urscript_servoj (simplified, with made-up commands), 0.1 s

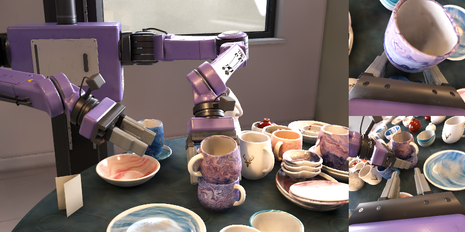R joints 89 0 87 60 109 28 -26, 611 236 124, 28 86 -43, 91 -38 -16, 36. L joints 100 67 75 95 56 64 21, 634 380 51, 56 2 -83, 7 -100 2, 78. Torso joints 549. Camera 1350 237 414, -95 8 -30, 8 100 0
right: servoj([1.5461, 0.0027, 1.5181, 1.0510, 1.9015, 0.4967, -0.4485])
right: rq_move(157)
left: servoj([1.7395, 1.1757, 1.3161, 1.6639, 0.9785, 1.1231, 0.3709])
left: rq_move(43)
set_torso([0.549])

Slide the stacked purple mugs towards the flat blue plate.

right: servoj([1.5458, 0.0016, 1.5183, 1.0498, 1.9016, 0.4968, -0.4489])
left: servoj([1.7273, 1.1767, 1.3294, 1.6450, 1.1328, 1.0553, 0.1288])
left: rq_move(53)
